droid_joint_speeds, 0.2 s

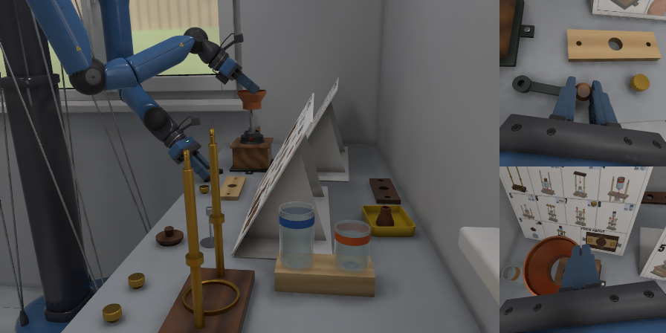R joints -43 12 99 -19 -66 -156, 548 127 261, 71 25 -66, 33 -94 0, 1. L joints -46 -10 84 -40 -42 -119, 421 -2 28, 70 -11 -70, -15 -99 0, 23. Torso joints 771. Base. Camera 774 -1148 397, -18 94 -28, 98 18 -3

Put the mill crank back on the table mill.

[-0.03, -0.04, -0.21, -0.09, 0.17, 0.09, 1.00, 0.00, 0.00, 0.00, 0.00, 0.00, 0.00, 1.00, 0.000, 0.000, 0.000, 0.00]
